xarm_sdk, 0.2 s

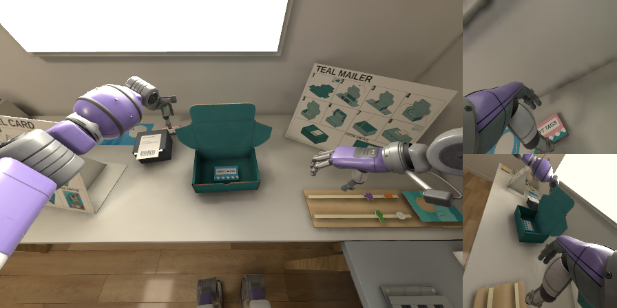R 332 -293 940, 0 0 -100, 65 76 0, 68, tips 15 5 125, 21 88 125, 4 88 125, -12 89 122. L 695 230 871, -1 0 -100, -99 -12 1, 71, tips 15 -3 124, 21 -90 125, 3 -90 125, -12 -90 122. Base. Camera 151 -5 1328, 59 -4 -80, -7 -100 0
right.set_servo_cartesian([331.7, -292.8, 939.8, 180.0, 0.1, 139.5])
right.set_gripper_position(604)
right.move_thumb(15.3, 5.0, 124.5)
right.move_index(21.0, 88.2, 125.2)
right.move_middle(4.0, 88.1, 125.2)
right.move_ring(-12.2, 88.8, 121.8)
left.set_servo_cartesian([695.5, 230.3, 870.7, 179.7, -0.1, -82.9])
left.set_gripper_position(632)
left.move_thumb(14.7, -3.4, 124.1)
left.move_index(21.4, -89.6, 124.9)
left.move_middle(3.5, -90.1, 125.0)
left.move_ring(-12.3, -90.5, 121.9)
base.move(0.0, 0.0, 0.0)

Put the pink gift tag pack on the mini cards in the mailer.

right.set_servo_cartesian([331.3, -292.5, 939.6, 180.2, 0.0, 139.6])
right.set_gripper_position(608)
right.move_thumb(15.3, 4.9, 124.5)
right.move_index(20.9, 88.7, 125.2)
right.move_middle(4.0, 87.8, 125.2)
right.move_ring(-12.2, 89.0, 121.8)
left.set_servo_cartesian([695.6, 230.4, 857.7, 180.1, 0.1, -83.0])
left.set_gripper_position(634)
left.move_thumb(14.8, -3.9, 124.1)
left.move_index(21.4, -89.7, 124.9)
left.move_middle(3.5, -90.3, 125.0)
left.move_ring(-12.3, -90.6, 121.9)
base.move(-0.2, 0.1, 0.0)
